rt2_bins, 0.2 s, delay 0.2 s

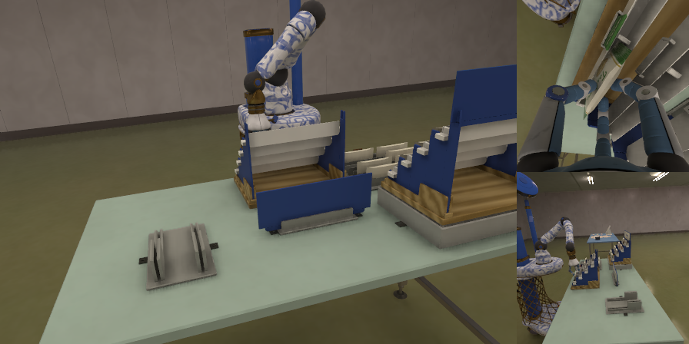R 408 -189 96, 10 -2 -100, 99 -3 10, 25, tips 0 -19 147, 18 11 147, -19 12 148. Base. Camera 1552 -500 492, -90 24 -36, 28 96 -7

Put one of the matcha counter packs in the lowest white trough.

0 128 128 128 128 128 128 198 128 120 129 134 134 130 123 132 129 128 128 128
